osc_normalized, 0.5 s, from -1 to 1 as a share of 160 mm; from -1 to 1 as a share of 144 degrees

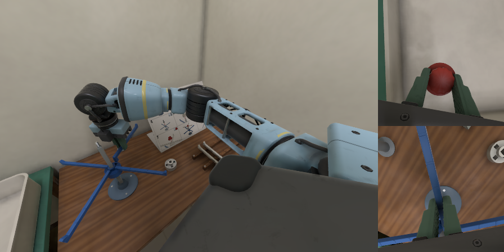R 600 -158 932, 4 -8 -100, -83 -56 1, 9. L 554 417 935, 37 -18 -91, -45 -89 -1, 34. Base. Head -50 38. Camera 180 -66 1296, 51 -60 -61, -76 -65 0

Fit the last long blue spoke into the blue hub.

[0.054, 0.044, -0.099, 0.000, 0.000, 0.000, 1.00, 0.000, 0.000, 0.000, 0.000, 0.000, 0.000, 0.60, 0.000, 0.000, 0.000, 0.000, 0.000]
